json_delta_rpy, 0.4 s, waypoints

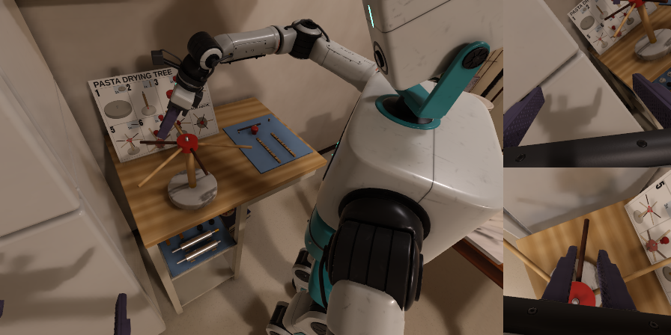R 597 42 264, 42 25 -87, 51 -86 0, 30. L 382 461 317, 74 -58 -33, -67 -61 -43, 128. Base. Camera 143 439 716, 28 -64 -72, -88 -48 9

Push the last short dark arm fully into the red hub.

{"right": {"position": {"x": -13.9, "y": -151.7, "z": 9.8}, "rotation": {"roll": 0.6, "pitch": -0.6, "yaw": 9.0}}, "left": {"position": {"x": 0.1, "y": -0.6, "z": 0.3}}}
